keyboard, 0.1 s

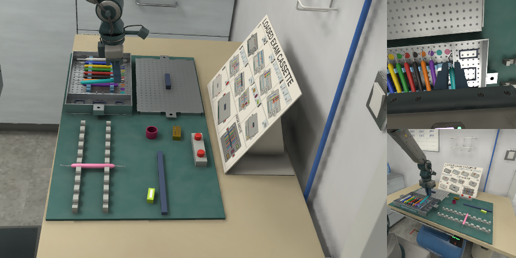R -138 862 1339, 10 99 0, 10 -1 -99, 10. Base. Camera 949, 6 61 79, 99 -10 0

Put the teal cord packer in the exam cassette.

> a1 f3 w8 x10
